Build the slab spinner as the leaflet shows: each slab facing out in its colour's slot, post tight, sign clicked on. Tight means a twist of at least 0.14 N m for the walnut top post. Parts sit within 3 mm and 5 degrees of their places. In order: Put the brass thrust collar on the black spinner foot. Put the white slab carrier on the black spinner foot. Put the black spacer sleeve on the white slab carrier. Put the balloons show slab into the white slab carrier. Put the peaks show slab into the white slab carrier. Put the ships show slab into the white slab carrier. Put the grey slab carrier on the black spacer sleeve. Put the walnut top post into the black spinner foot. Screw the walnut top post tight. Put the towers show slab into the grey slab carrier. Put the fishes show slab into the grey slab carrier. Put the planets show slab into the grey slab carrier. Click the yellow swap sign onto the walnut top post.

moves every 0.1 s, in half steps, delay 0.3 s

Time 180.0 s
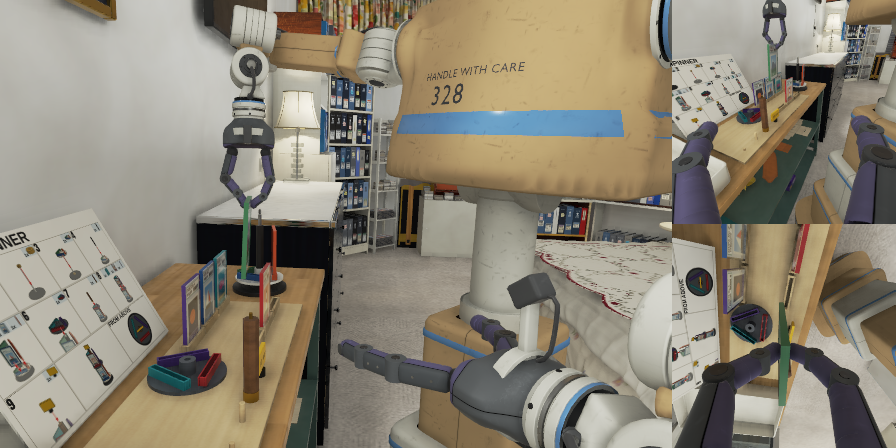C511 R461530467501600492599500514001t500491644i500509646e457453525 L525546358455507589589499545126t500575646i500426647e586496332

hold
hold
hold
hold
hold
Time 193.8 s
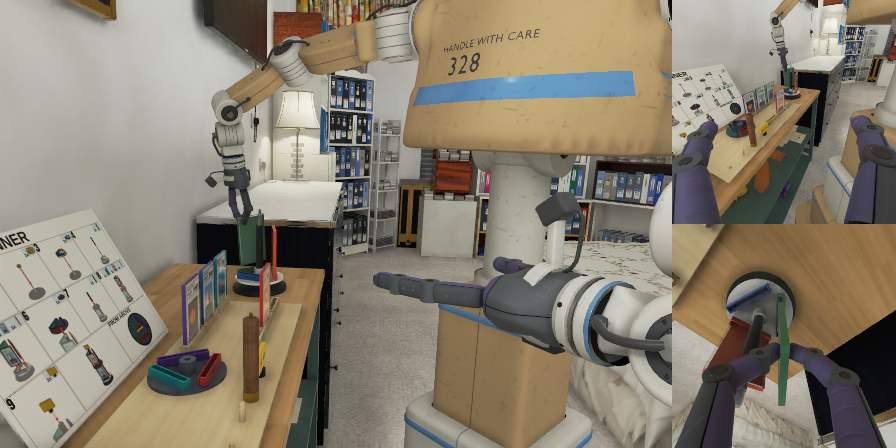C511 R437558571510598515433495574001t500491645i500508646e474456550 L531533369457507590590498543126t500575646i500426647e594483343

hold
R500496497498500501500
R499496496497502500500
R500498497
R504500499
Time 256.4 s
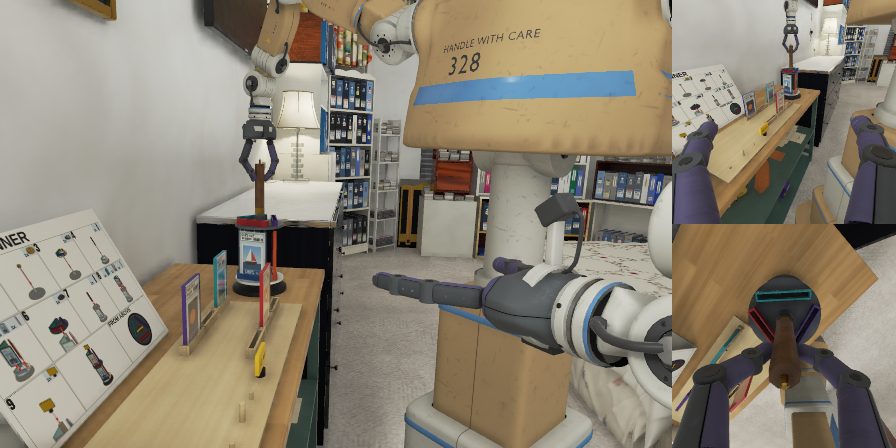C511 R449527569500600499587501550017t500483645i500517645e475414538 L531533369457507590590498543126t500575646i500426647e594483343

R506496501500612500500
R506496501500612500500
R506496501500614500500
R506496501502612499500e512502516
R504496499502614499500
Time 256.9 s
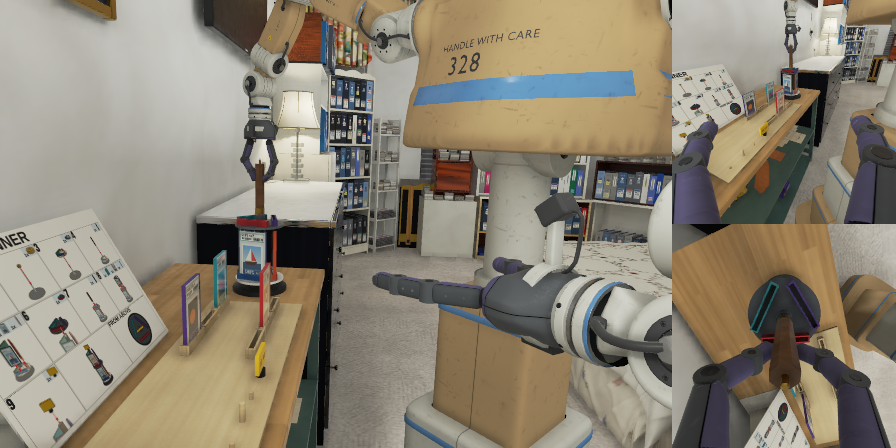C511 R449527569500600500586500449017t500483645i500518646e480413544 L531533369457507590590498543126t500575646i500426647e594483343

R504496499500612500500
R504496499500610500500
R504496499500614500500
R504496499500612500500e510510517
R504496499500610500500
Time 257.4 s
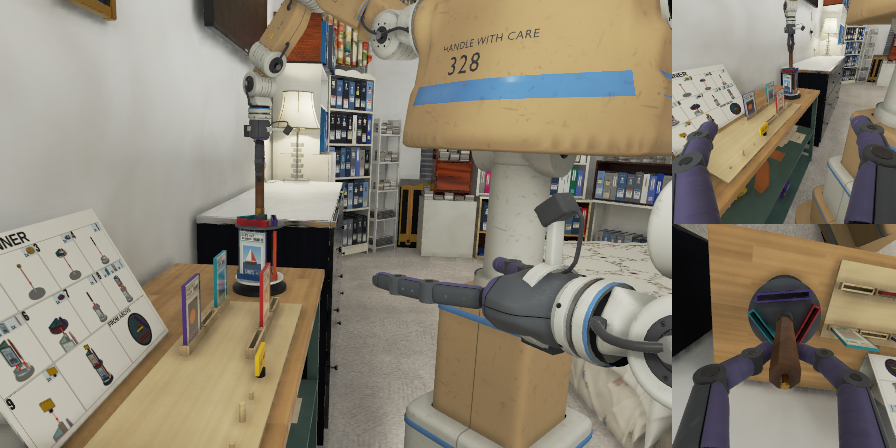C511 R449527569500600500497500400017t500483645i500518646e485413551 L531533369457507590590498543126t500575646i500426647e594483343

R504496499500612500500
R504496499500612500500
R504496499500614500500
R503496500500612500500
R503496500500604500500e505514511
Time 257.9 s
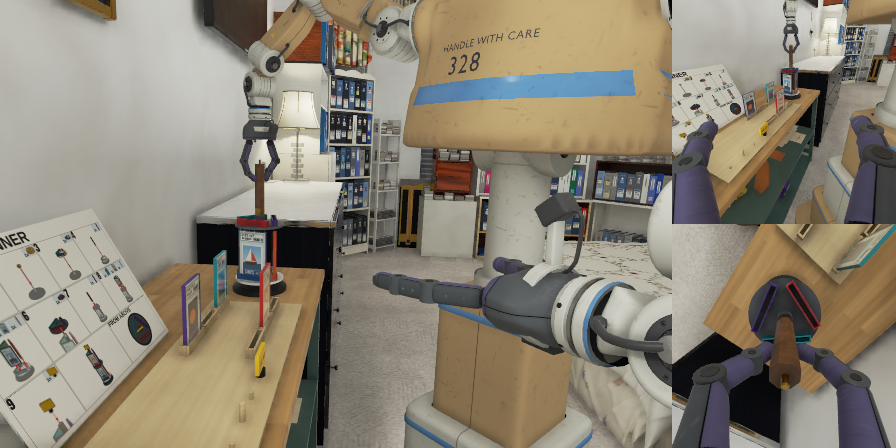C511 R449527569500600500412500453017t500483645i500518646e489416557 L531533369457507590590498543126t500575646i500426647e594483343

R503496500501586502500
R503496500501556502500
R503496500500526500500
hold
hold
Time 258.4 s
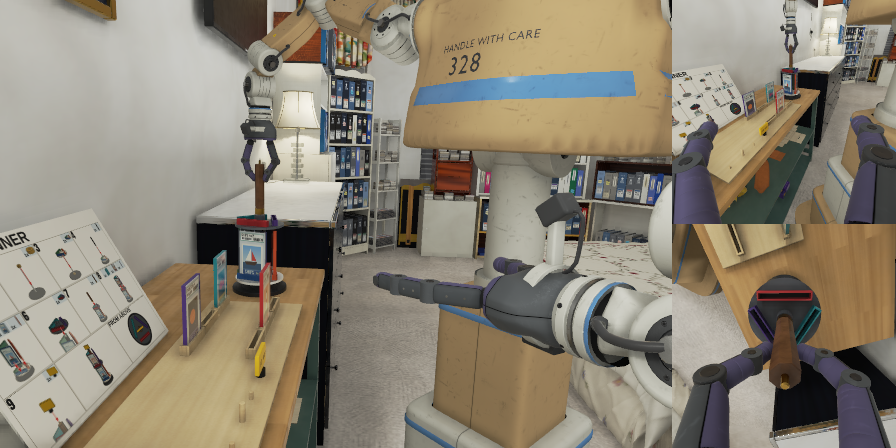C511 R449527569500600500409500541017t500483645i500518646e493420561 L531533369457507590590498543126t500575646i500426647e594483343

Rt500526487i500463480
Rt500511496i500485494
Rt500499500i500501500
Rt500497500i500503500
Rt500496500i500504500
Rt500493500i500507500
Rt500493500i500505501
R503496498t500496500
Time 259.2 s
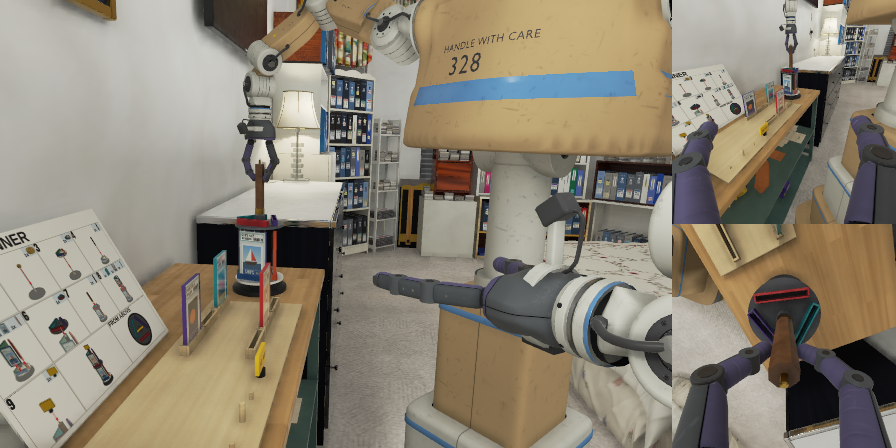C511 R449527569500600500412500547023t500480646i500520646e493420562 L531533369457507590590498543126t500575646i500426647e594483343

R503496498500498500500
R504496499500478500500
R504498499500452500500
R504498499500422500500
R503496500500402500500
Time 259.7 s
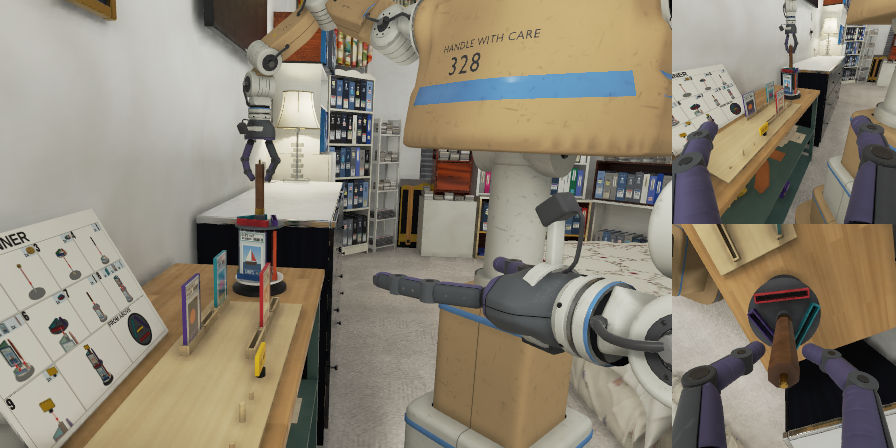C511 R449527569500600500410500544035t500473646i500526647e493420562 L531533369457507590590498543126t500575646i500426647e594483343

R503496500500394500500
R503496500500392500500
R504496499498390501500e483486476
R504496499498390501500
R504496499500388500500
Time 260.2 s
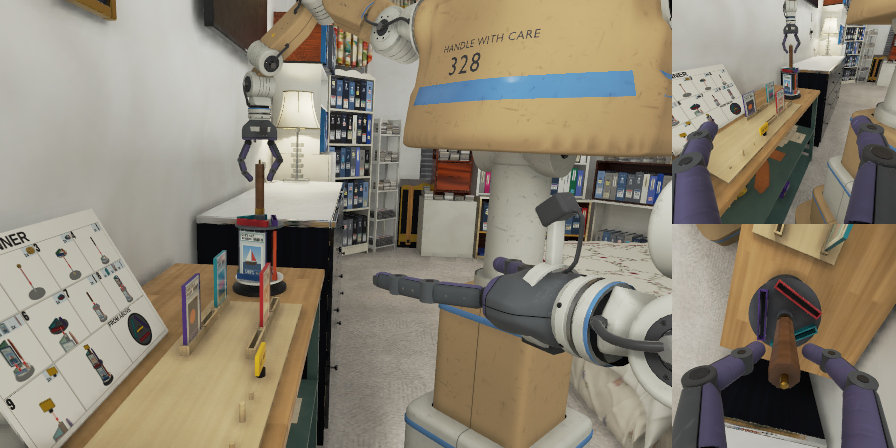C511 R449527569501600500407501464035t500474646i500526647e490417558 L531533369457507590590498543126t500575646i500426647e594483343

R503496500500388500500
R503498500500388500500
R503496500500390500500
R504496499498392501500
R504496499498392501500e479496473
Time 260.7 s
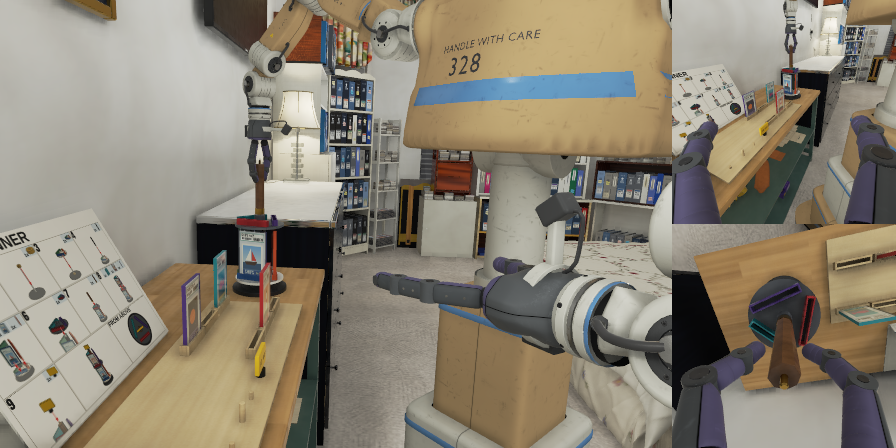C511 R449527569501600500485500401035t500474646i500526647e486414552 L531533369457507590590498543126t500575646i500426647e594483343

R503496500501388502500
R503496500501392502500
R504498499500390500500
R504496499500388500500
R503496500498388501500
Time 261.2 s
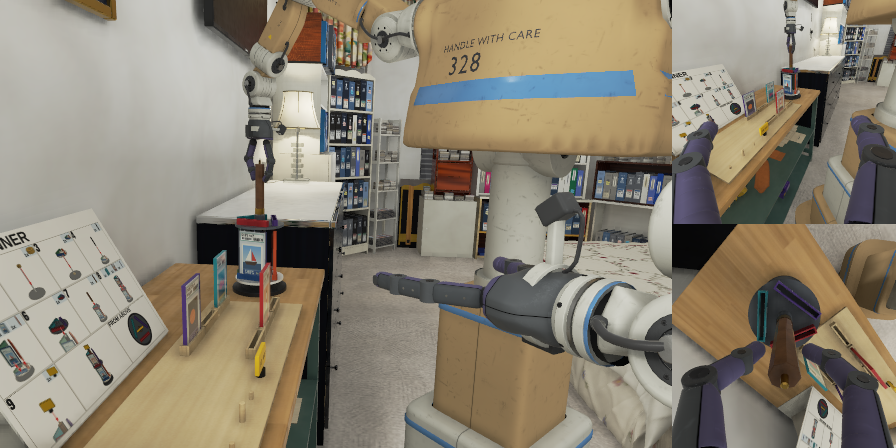C511 R449527569500600501577500436035t500474646i500526647e481413546 L531533369457507590590498543126t500575646i500426647e594483343

R504496499498392501500e478510476
R506496501500388500500
R503496500500390500500
R503498500500392500500
R503498500500388500500
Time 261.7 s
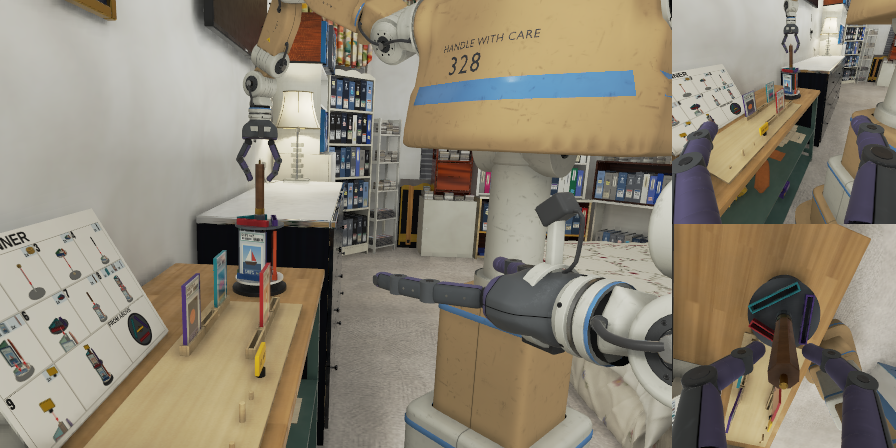C511 R449527569500600500594500535035t500474646i500526647e477414540 L531533369457507590590498543126t500575646i500426647e594483343

R503496500498388501500
R504496499498392501500
R504496499500390500500e480520475
R504496499500388500500
R503496500500390500500
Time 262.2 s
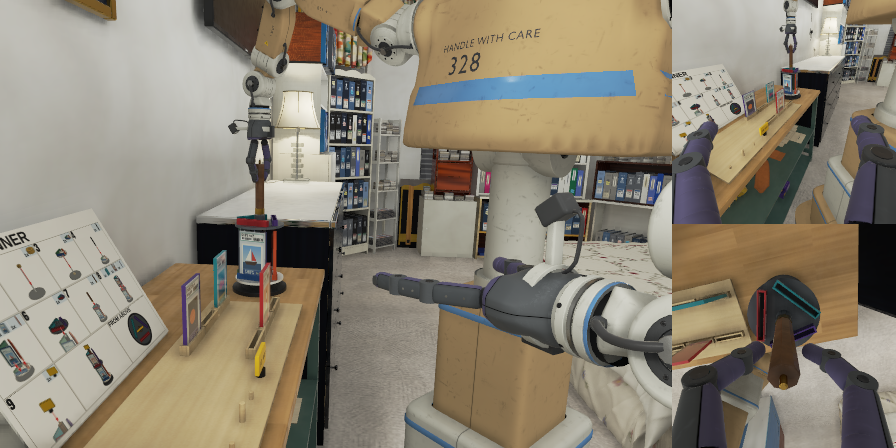C511 R449527569500600500518500598035t500474646i500526647e472417534 L531533369457507590590498543126t500575646i500426647e594483343

R503498500498394501500
R503498500498406501500
R504496499500430500500
R504496499500460500500
hold
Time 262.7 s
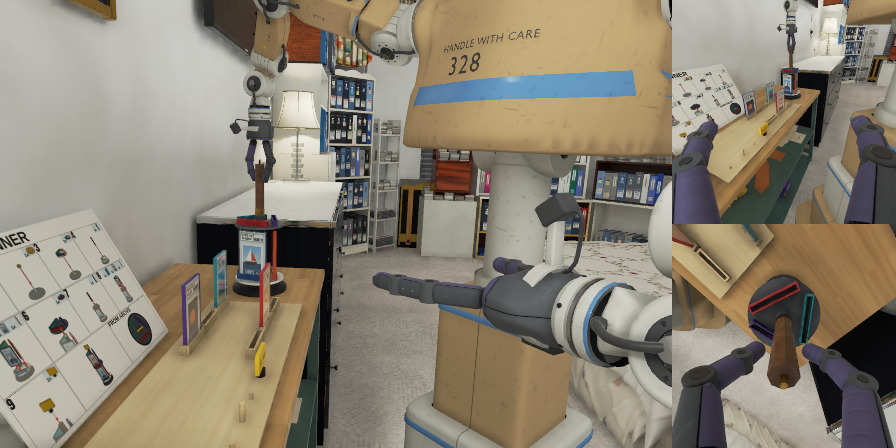C511 R449527569500600500426500567035t500474646i500526647e467422529 L531533369457507590590498543126t500575646i500426647e594483343

hold
Rt500504500i500495500
Rt500505500
Ri500495500
Rt500505500i500494500
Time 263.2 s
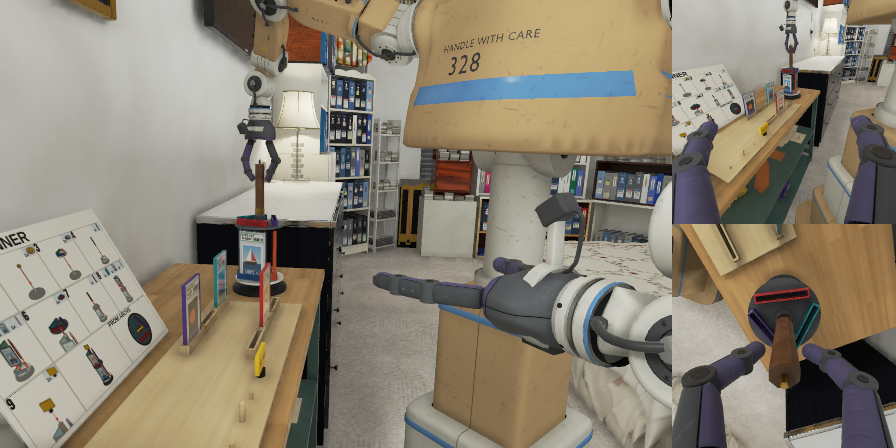C511 R449527569500600500412500547035t500474646i500526647e466423527 L531533369457507590590498543126t500575646i500426647e594483343

Rt500505500i500495500
Ri500494500
Rt500504498i500492497
Rt500517493i500474488
Rt500528485i500459474
Rt500532482i500455469
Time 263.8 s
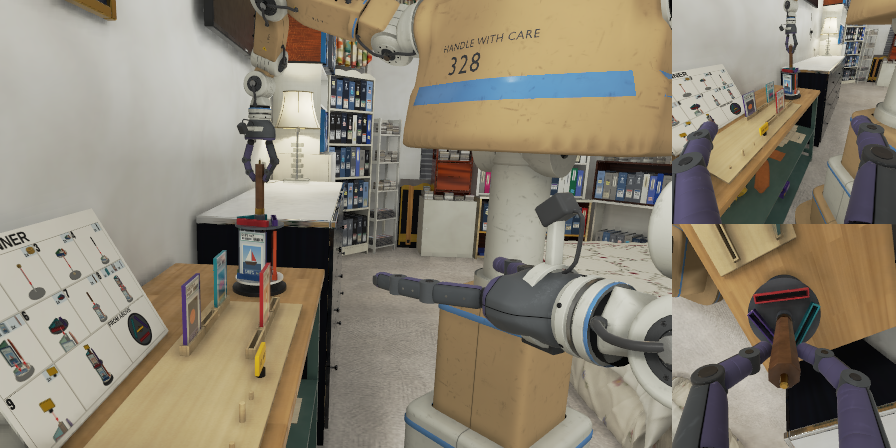C511 R449527569500600500412500547021t500481646i500519647e466423527 L531533369457507590590498543126t500575646i500426647e594483343

R504496499500502500500
R503494500500524500500i500455470e499502498
R503494500500552500500
R503494500500580500500
R504494499500602500500
R503494500500612500500
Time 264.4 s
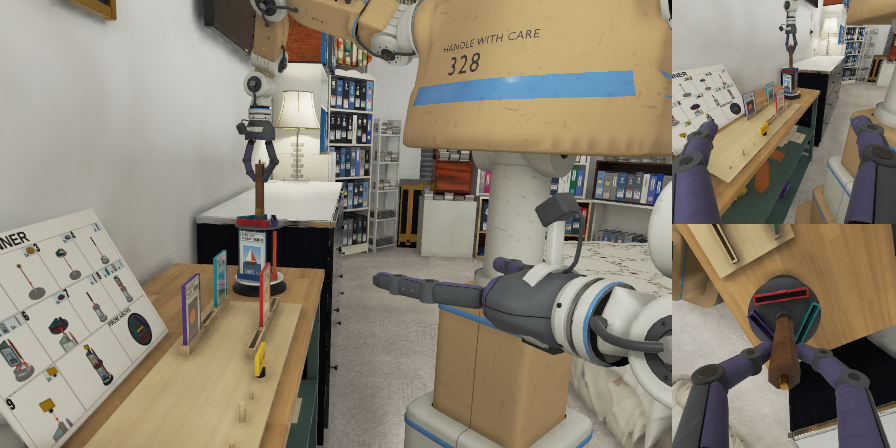C511 R449527569500600500415500553017t500483645i500517646e466423527 L531533369457507590590498543126t500575646i500426647e594483343

R503494500500616500500
R503494500501614502500
R503494500501616502500e513486515
R503494500500614500500
R503494500500614500500
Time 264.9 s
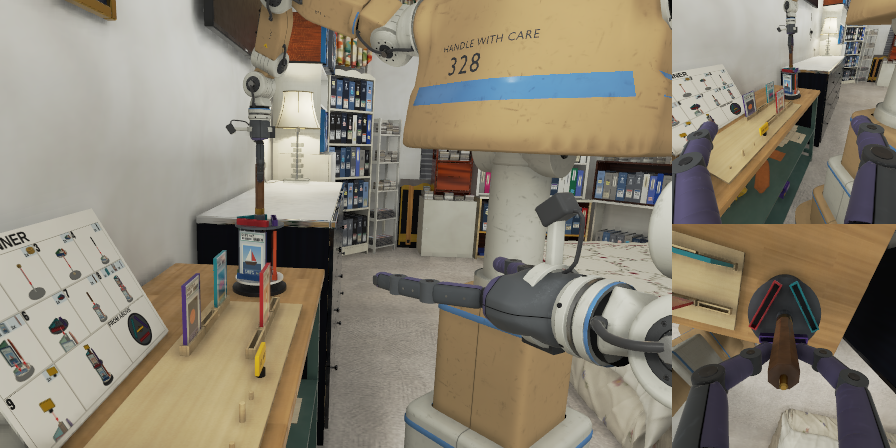C511 R449527569500600499491501600017t500483645i500517646e470418532 L531533369457507590590498543126t500575646i500426647e594483343

R503494500500614500500
R503494500500614500500
R503494500500616500500
R503494500502614499500
R504496502502614499500e513496515
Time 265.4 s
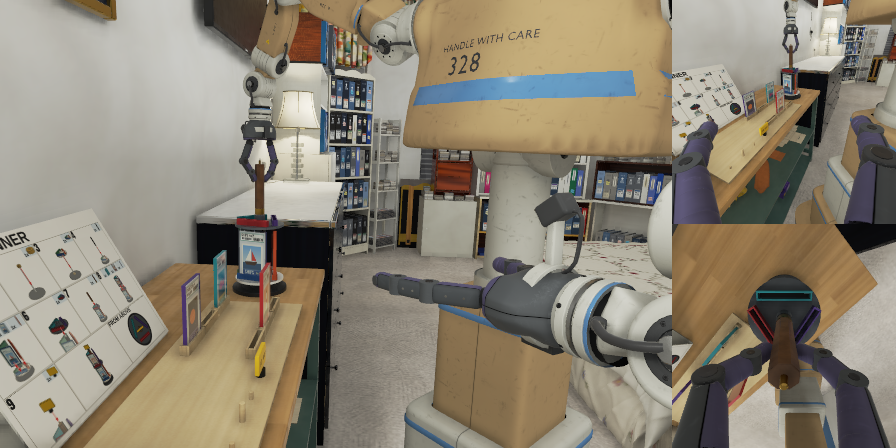C511 R449528569500600499584500554017t500483645i500517646e475414538 L531533369457507590590498543126t500575646i500426647e594483343

R504496502501614502500
R506494501501616502500
R506494501500614500500
R503496500500614500500
R504494499500614500500
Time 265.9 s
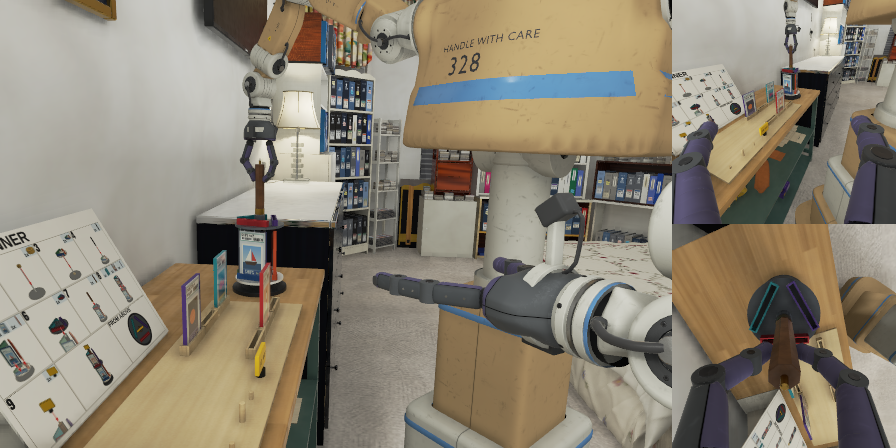C511 R449528569500600500587500450017t500483645i500517646e480413545 L531533369457507590590498543126t500575646i500426647e594483343

R504494499500616500500e512506516
R504496499500616500500
R504494499500616500500
R504494499500616500500
R506496501500616500500
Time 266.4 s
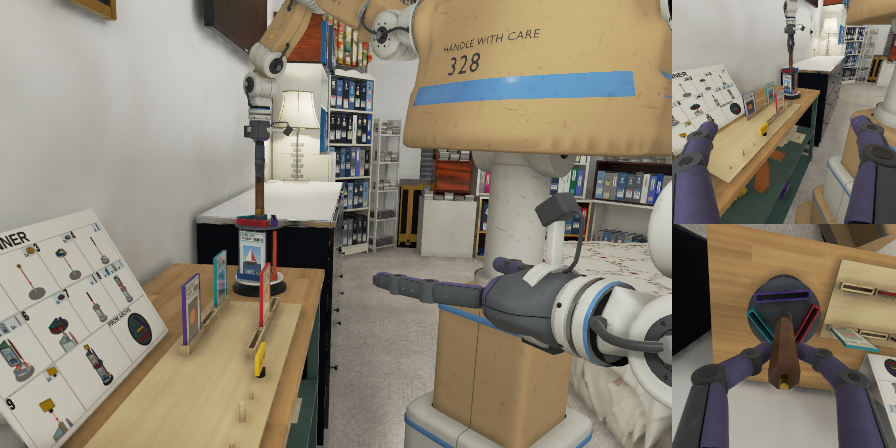C511 R449528569500600500498500400017t500483645i500517646e485414551 L531533369457507590590498543126t500575646i500426647e594483343

R504496499500614500500
R504494499500604500500e505512514
R504496499500596500500
R504496499500584500500
R504494499500572500500
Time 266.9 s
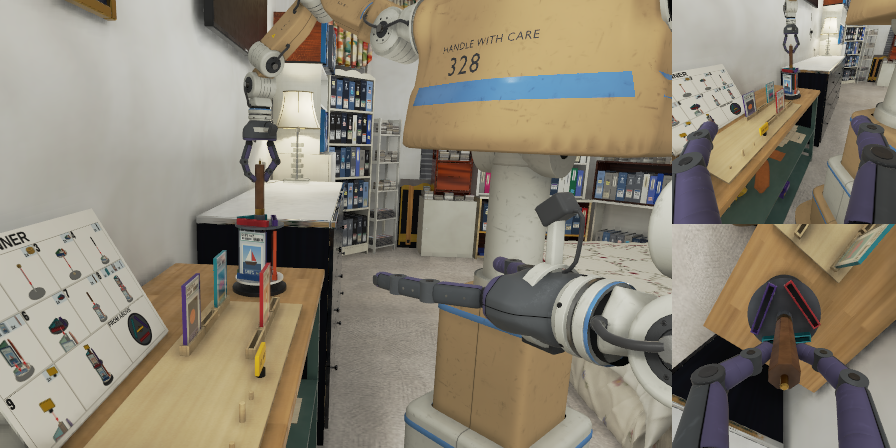C511 R449528569500600500411500455017t500483645i500517646e490417558 L531533369457507590590498543126t500575646i500426647e594483343

R503496500500560500500
R504496499500554500500
R504494499500542500500
R502494499500534500500
R502496499500528500500
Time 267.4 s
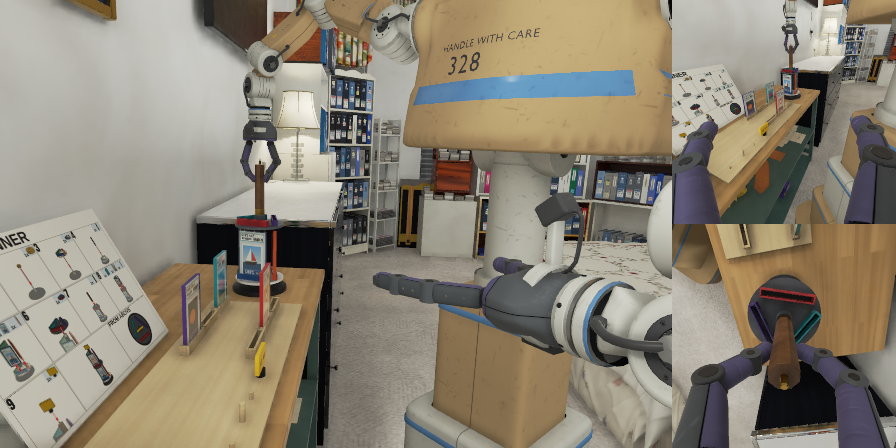C511 R449528569500600500404500528017t500483645i500517646e492420561 L531533369457507590590498543126t500575646i500426647e594483343

R503494498500522500500
R503494498500514500500
hold
hold
Rt500525487i500462478
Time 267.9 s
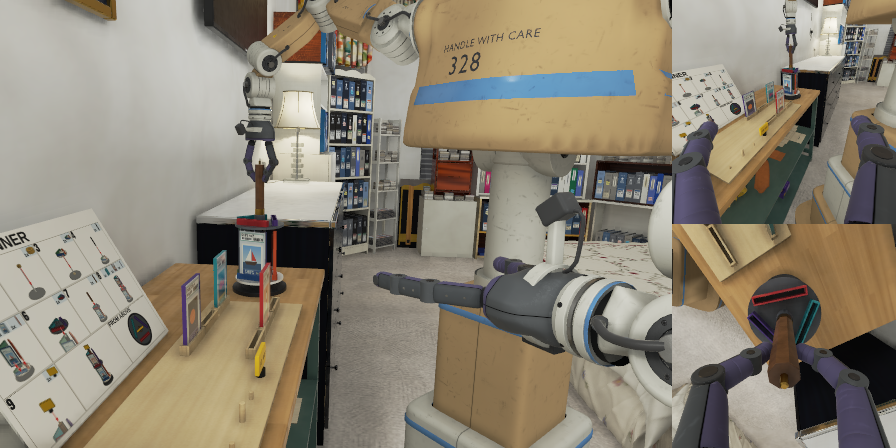C511 R449528569500600500417500555017t500483645i500517646e493421562 L531533369457507590590498543126t500575646i500426647e594483343

Rt500510496i500484494
Rt500499500i500501500
R503496500t500497500i500503500
Rt500496500i500504500
Rt500493500i500507500
Rt500493501i500506500
Rt500497501i500504500
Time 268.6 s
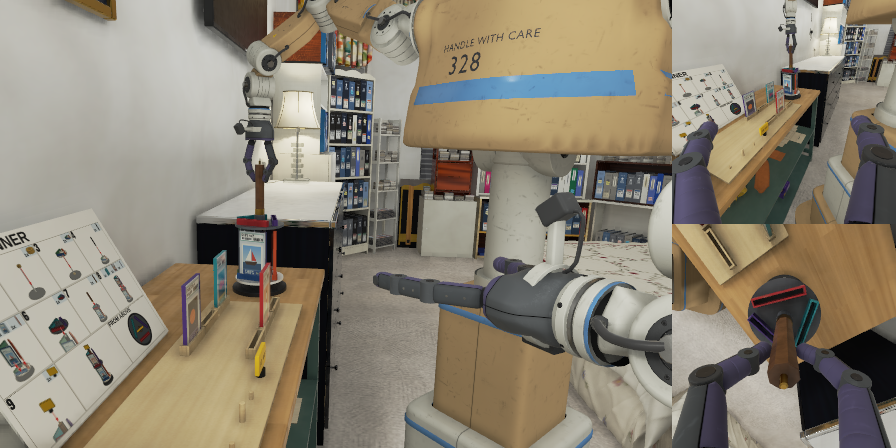C511 R449527569500600500418500558023t500480645i500520647e493421562 L531533369457507590590498543126t500575646i500426647e594483343

Ri500501500
R504496499
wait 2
R504472499
R504444499
R504426499
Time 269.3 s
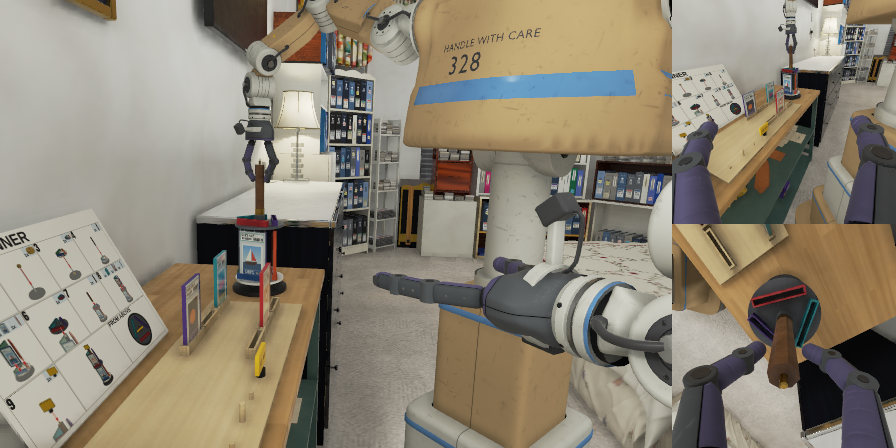C511 R449527569501600500418500558034t500474646i500526647e493421562 L531533369457507590590498543126t500575646i500426647e594483343

R503420498500498500500e516454481
R506436491500486500500e508458477
R506458481502470499500e502468479
R511494463505442497500
R515526445508414497500
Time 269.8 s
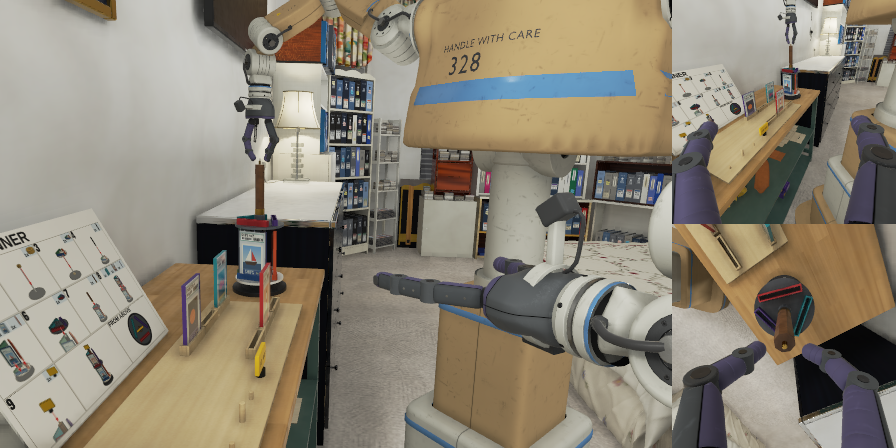C511 R449512568500600500417500556034t500474646i500525647e497412560 L531533369457507590590498543126t500575646i500426647e594483343

R519542437507402500500
R519542437507402500500
R519540437507404503500
R520540439507404503500
R519540440505404504500e474514487
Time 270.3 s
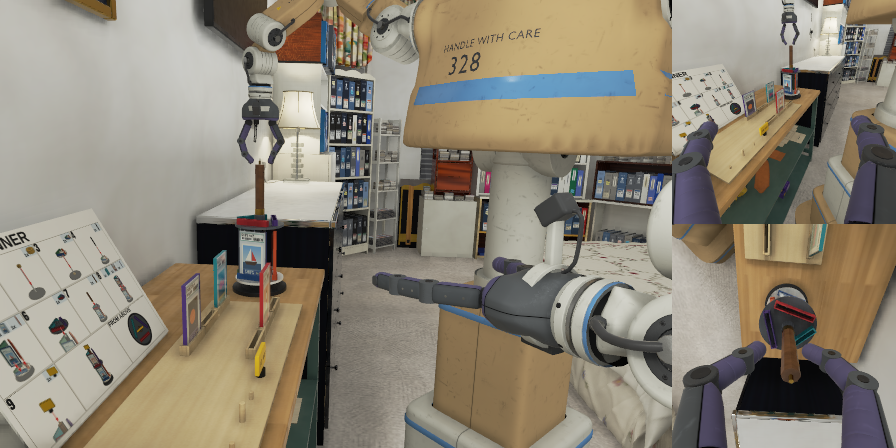C511 R452516556499600506400500490034t500474646i500525647e496408555 L531533369457507590590498543126t500575646i500426647e594483343

R519542440505404507500
R519542440503404508500
R520540442503404508500
R521540443501404509500
R520540442499404508500
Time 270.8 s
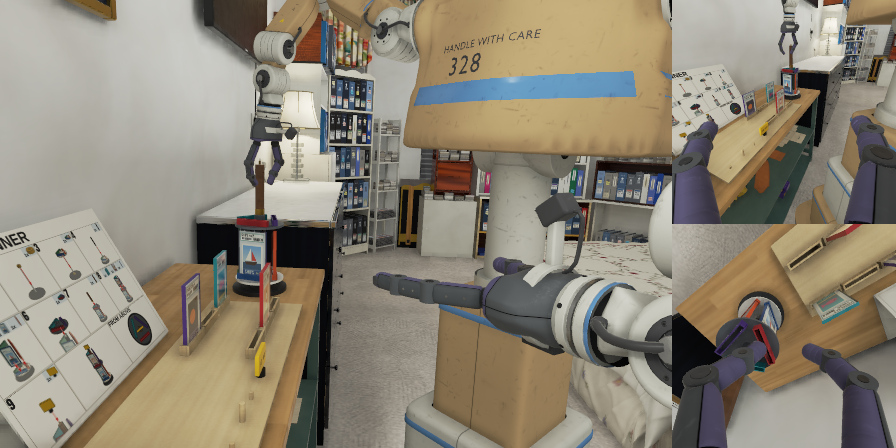C511 R456528539489599507447500415034t500474646i500525647e489411553 L531533369457507590590498543126t500575646i500426647e594483343

R517540444499406508500
R516540447499408508500
R518540446496406508500
R517540444495406506500
R515538445495406506500
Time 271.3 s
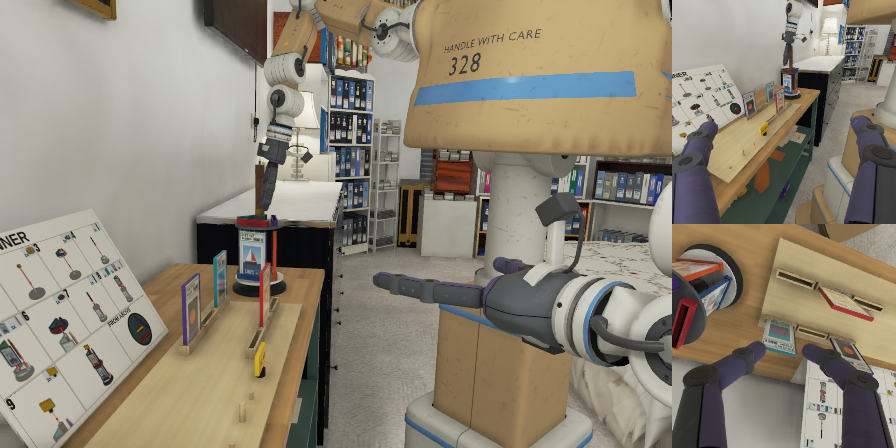C511 R460540523481598493533500406034t500474646i500525647e484422555 L531533369457507590590498543126t500575646i500426647e594483343

R513540446492408506500
R513544449492412503500
R512548452494418502500
R510550469496446501500
R507548485497476502500
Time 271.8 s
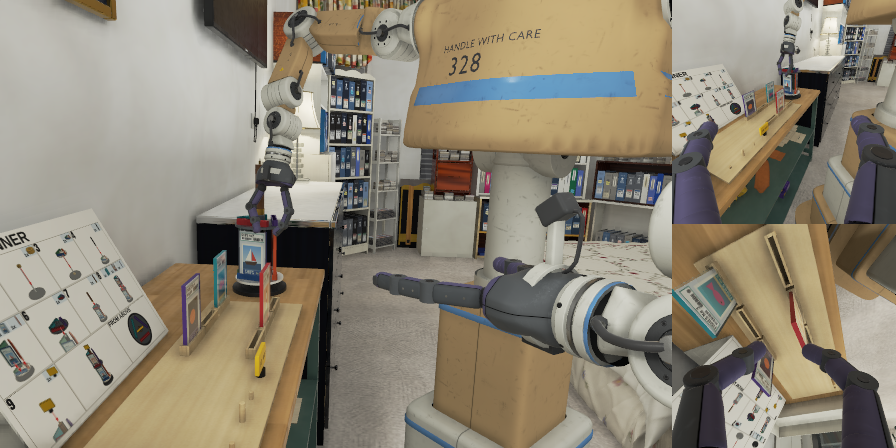C511 R464552508491596474593499464034t500474646i500525647e481437558 L531533369457507590590498543126t500575646i500426647e594483343

R505530497
hold
R503498500
hold
R503500500500500500500t500505500i500495500
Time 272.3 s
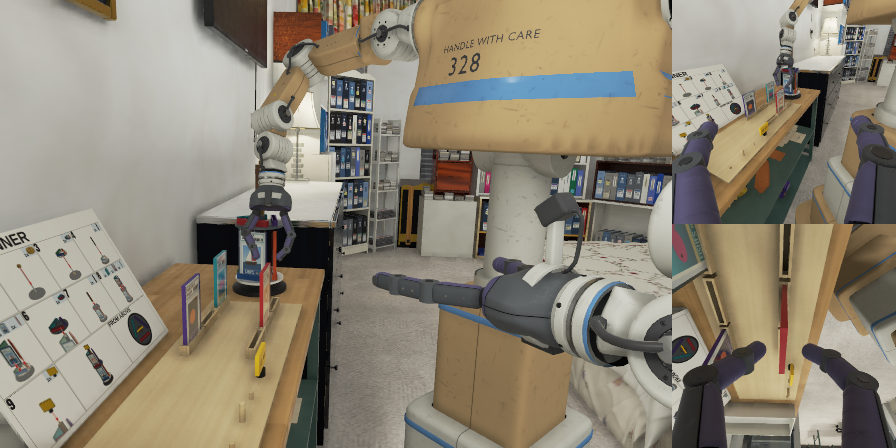C511 R465563502499595469600500497034t500474646i500525647e481456559 L531533369457507590590498543126t500575646i500426647e594483343

R503512500
R503526498t500505500i500495500
R502530499t500503499i500496499
R503526500t500512496i500483494
R503514500t500505499i500493498
Rt500511496i500485494
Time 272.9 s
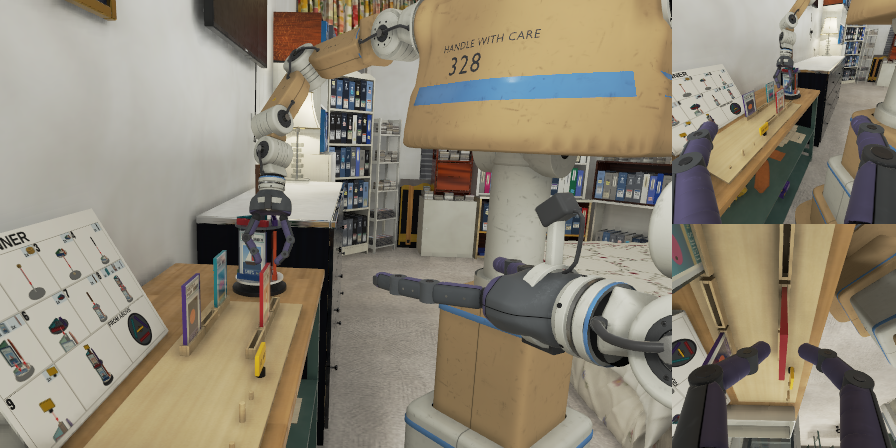C511 R465567502500595469600500497025t500479646i500521647e481459558 L531533369457507590590498543126t500575646i500426647e594483343

Rt500494502i500508503
hold
Rt500492503i500511504
R503498500t500497501i500505502
Rt500504501i500497501
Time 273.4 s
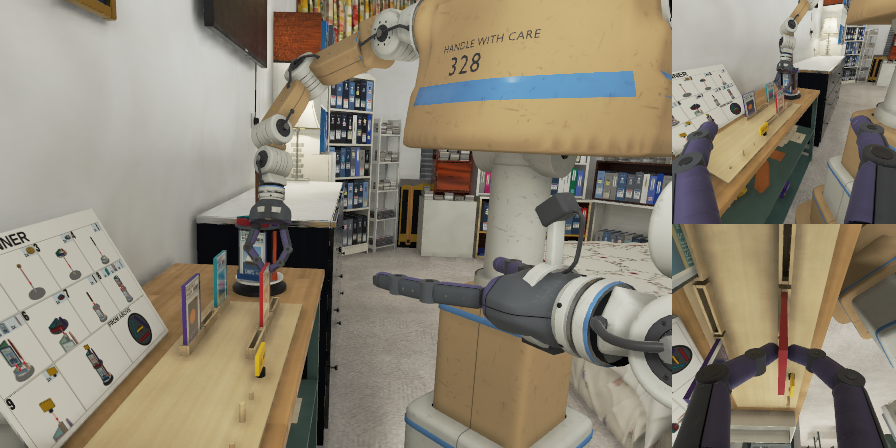C511 R465571502500595469600500497006t500488644i500510643e482463558 L531533369457507590590498543126t500575646i500426647e594483343

Rt500505500i500495500
Rt500506500i500494500
Rt500506500i500494500
Rt500506500i500494500
Rt500506500i500494500
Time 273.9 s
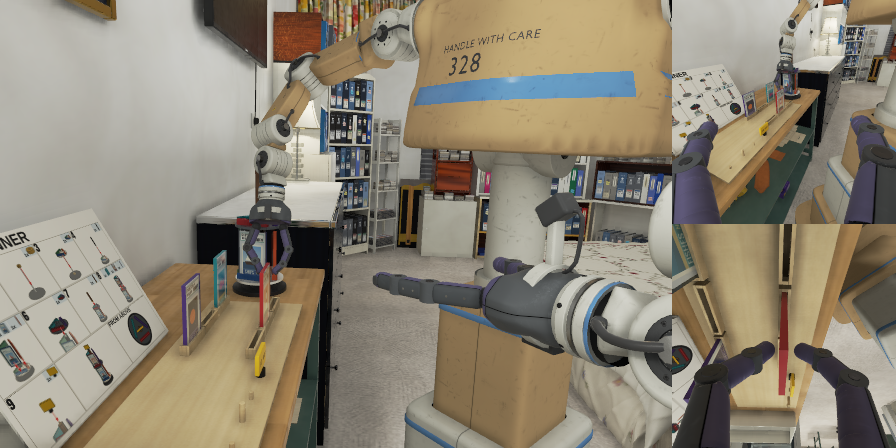C511 R465571502499595469600500497016t500484647i500517647e482463558 L531533369457507590590498543126t500575646i500426647e594483343

Rt500502499i500498499
Rt500513493i500481490
Rt500524485i500465477
Rt500531479i500456466
R503484500
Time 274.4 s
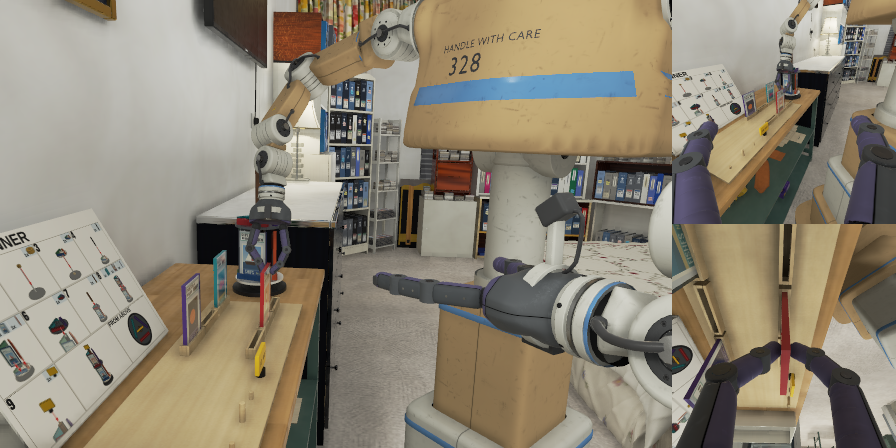C511 R465571502499595469600500497005t500490647i500512648e482463558 L531533369457507590590498543126t500575646i500426647e594483343

R504462499
R504440499t500529481
R502422499
R501410509500508500500
R500400524499522498500
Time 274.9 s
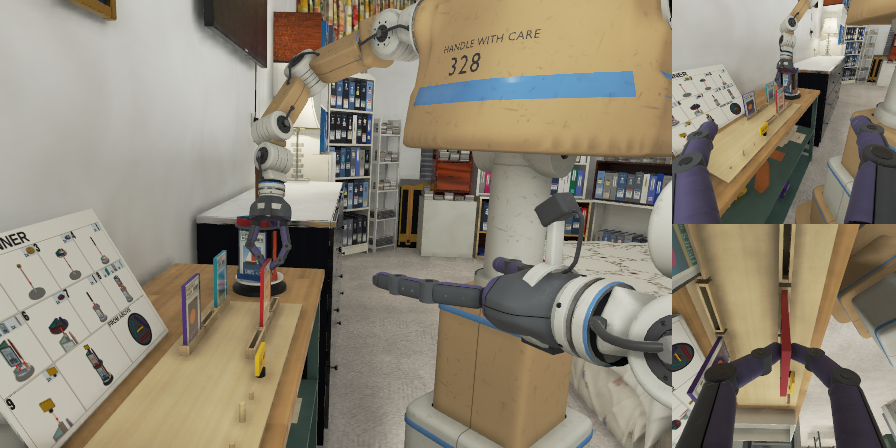C511 R465568502499595469600500497001t500493645i500510646e482460558 L531533369457507590590498543126t500575646i500426647e594483343

R496406547499544498500
R492422575496570498500
R487434593494588499500
R486440598493592500500
R485442596494592502500
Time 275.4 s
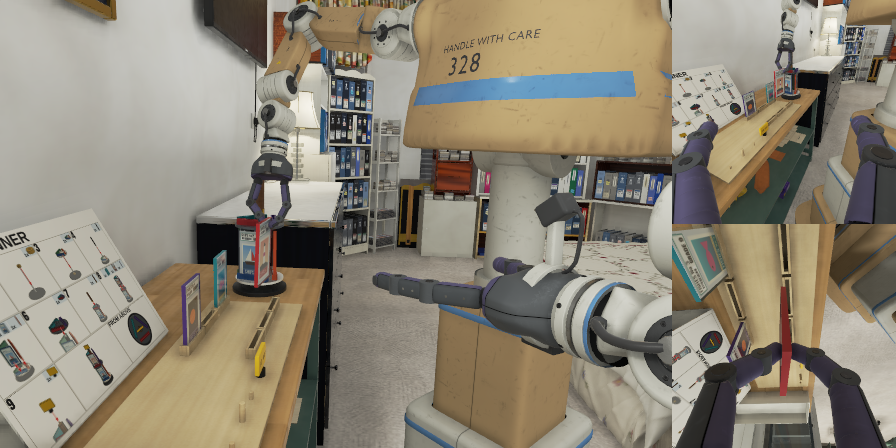C511 R464544507494595470598500480001t500493645i500510646e482431557 L531533369457507590590498543126t500575646i500426647e594483343

R485442596495592503500
R487442593497592502500
R486444591497590502500
R483448590498590504500
R486458584498584504500e511470477
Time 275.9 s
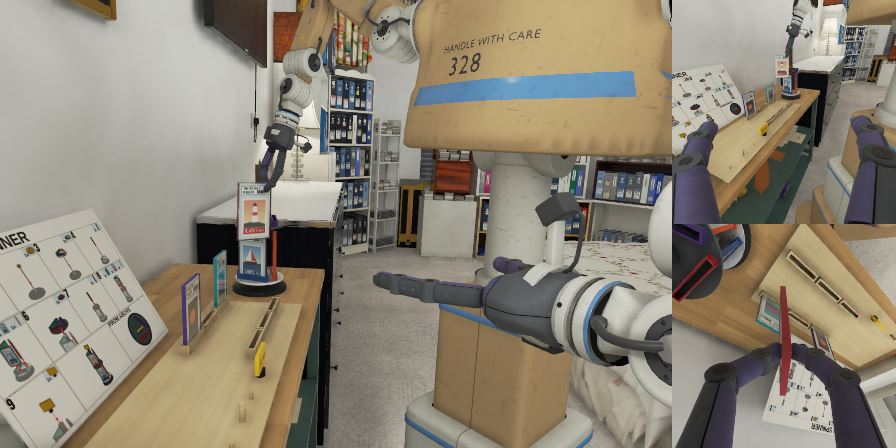C511 R459528533471594481549497413001t500493645i500510646e496409556 L531533369457507590590498543126t500575646i500426647e594483343

R490482561498562504500
R496516532501532502500
R500528510501512502500
hold
R504500499
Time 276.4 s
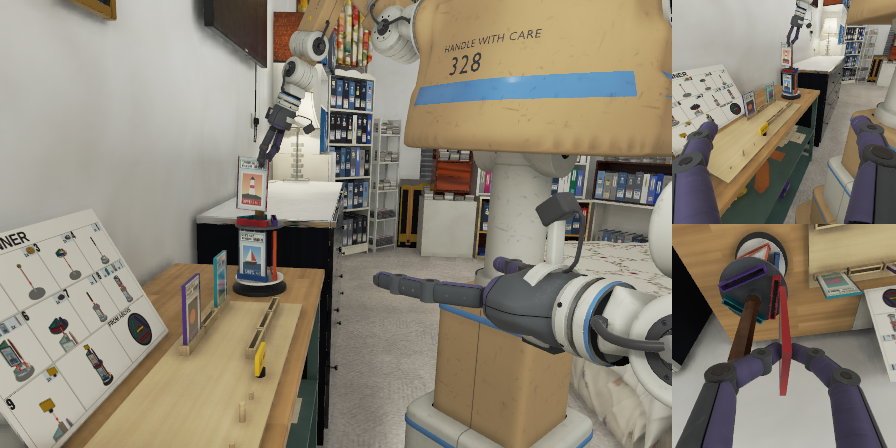C511 R454517556462592505475495403001t500493645i500510646e502400553 L531533369457507590590498543126t500575646i500426647e594483343

hold
R504496499
R504500499
R506504501
R506506501
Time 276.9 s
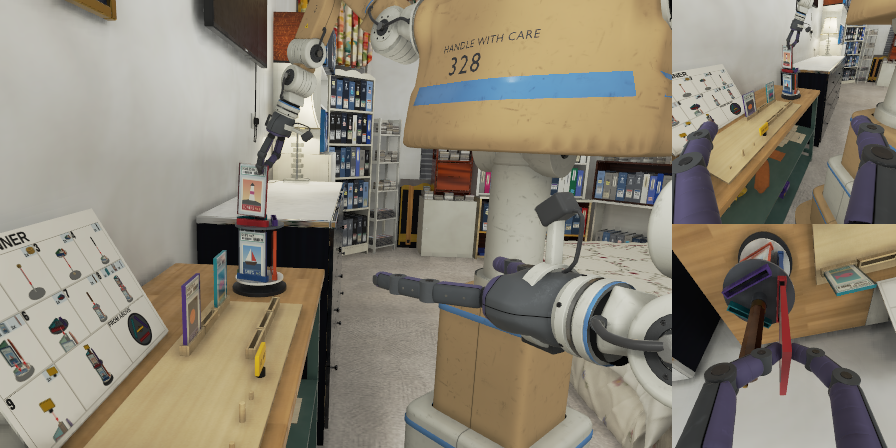C511 R454521557462592507470495405001t500493645i500510646e500403554 L531533369457507590590498543126t500575646i500426647e594483343

R506506501
R506506498
R506504498
R507504500502502499500
R507506500
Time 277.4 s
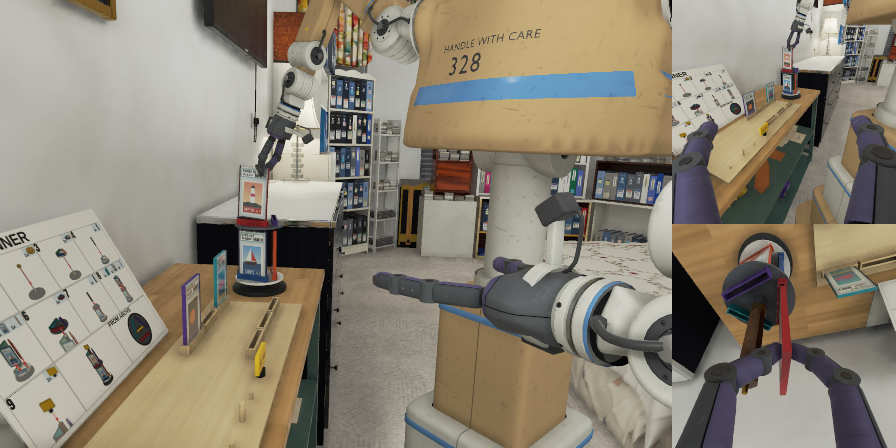C511 R454523557462592507470495405001t500493645i500510646e499405555 L531533369457507590590498543126t500575646i500426647e594483343

R503506500499500498500
R497506502498500497500
R495506503498500494500
R497506502498500494500
R497502502
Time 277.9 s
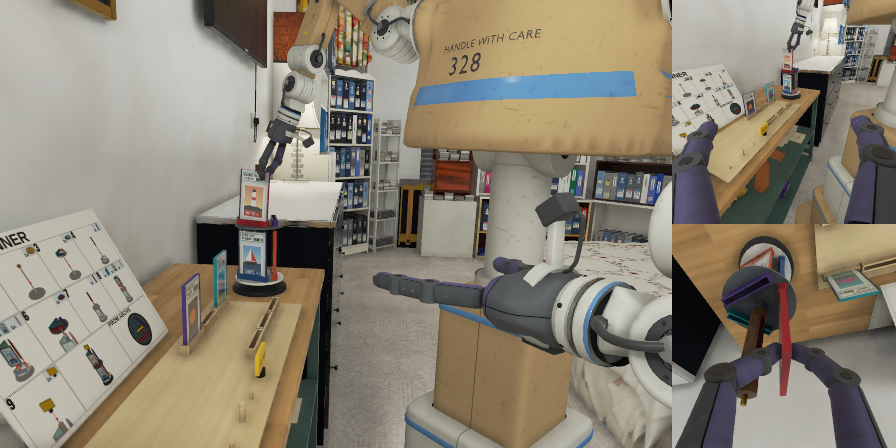C511 R455526557463593507470495405001t500493645i500510646e498406556 L531533369457507590590498543126t500575646i500426647e594483343

R500500500499500498500
hold
hold
R503496500
hold
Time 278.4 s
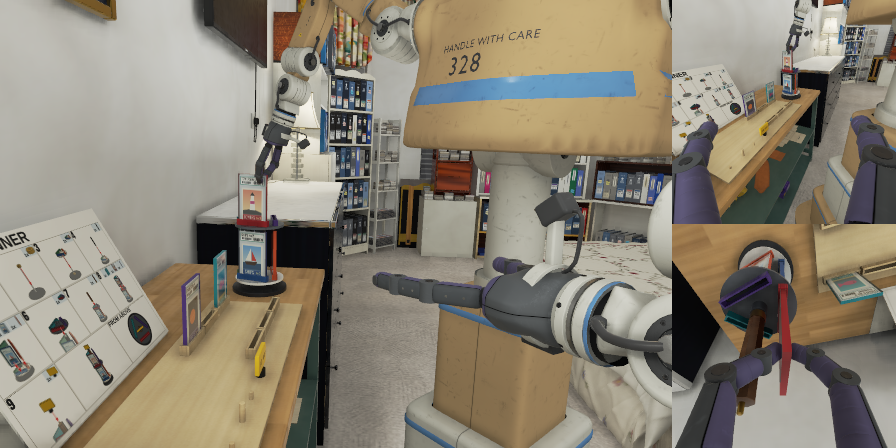C511 R453528558467594506469495405001t500493645i500510646e496408556 L531533369457507590590498543126t500575646i500426647e594483343

hold
Rt500515492i500475486
Rt500499500i500499500
Rt500498500i500502500
Rt500496500i500504500
Rt500493500i500507500
